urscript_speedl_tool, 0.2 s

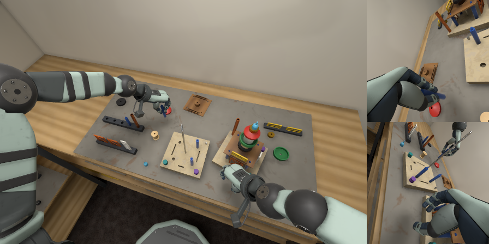R 109 583 143, 0 100 0, -44 0 90, 32, tips 13 17 105, 20 62 105, 5 62 105, -8 34 55. L -119 549 425, -1 100 0, -89 -1 -46, 4, tips 13 -28 104, 20 -43 106, 5 -47 105, -8 -37 47. Base. Camera 675, -6 83 55, 100 7 0

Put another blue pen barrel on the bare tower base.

speedl(in_tool([0.000, 0.000, 0.000, 0.00, 0.00, 0.00]), a=5) # right
rq_move(154) # right
set_thumb([0.000, 0.000, 0.000]) # right
set_index([0.000, 0.000, 0.000]) # right
set_middle([0.000, 0.000, 0.000]) # right
set_ring([0.000, 0.000, 0.000]) # right
speedl(in_tool([0.148, -0.030, 0.011, 0.02, 0.02, 0.32]), a=5) # left
rq_move(255) # left
set_thumb([0.000, 0.000, 0.000]) # left
set_index([0.000, 0.000, 0.000]) # left
set_middle([0.000, 0.000, 0.000]) # left
set_ring([0.000, 0.000, 0.000]) # left
set_base([0.000, 0.000, 0.00])
